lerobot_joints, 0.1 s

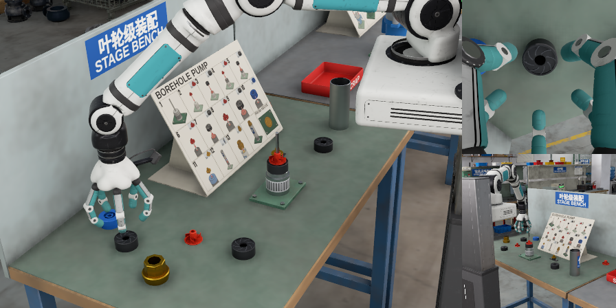R joints -26 72 60 0 47 -57, 672 293 88, 1 0 -100, 12 99 0, 82, tips 0 -49 147, 47 -15 146, 29 40 147, -29 40 146, -47 -15 146. Torso joints 867. Base. Camera 9 1422 951, 29 -82 -49, -95 -30 -5
{"j1.pos": -25.6, "j2.pos": 72.4, "j3.pos": 59.7, "j4.pos": -0.2, "j5.pos": 47.3, "j6.pos": -57.3, "grip.pos": 52, "thumb_x.pos": 0.0, "thumb_y.pos": -49.1, "thumb_z.pos": 146.6, "index_x.pos": 46.9, "index_y.pos": -15.1, "index_z.pos": 146.4, "middle_x.pos": 28.8, "middle_y.pos": 39.7, "middle_z.pos": 146.7, "ring_x.pos": -29.2, "ring_y.pos": 39.8, "ring_z.pos": 146.4, "little_x.pos": -46.8, "little_y.pos": -15.4, "little_z.pos": 146.5, "t1.pos": 867.4, "forward.pos": 0.0, "left.pos": 0.0, "turn_left.pos": 0.0}

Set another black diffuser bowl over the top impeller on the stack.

{"j1.pos": -25.5, "j2.pos": 72.8, "j3.pos": 59.6, "j4.pos": -0.2, "j5.pos": 47.1, "j6.pos": -57.3, "grip.pos": 51, "thumb_x.pos": 0.0, "thumb_y.pos": -47.2, "thumb_z.pos": 146.6, "index_x.pos": 45.5, "index_y.pos": -14.6, "index_z.pos": 146.5, "middle_x.pos": 27.8, "middle_y.pos": 38.2, "middle_z.pos": 146.7, "ring_x.pos": -28.3, "ring_y.pos": 38.9, "ring_z.pos": 146.3, "little_x.pos": -45.3, "little_y.pos": -15.0, "little_z.pos": 146.5, "t1.pos": 867.3, "forward.pos": 0.0, "left.pos": 0.0, "turn_left.pos": 0.0}
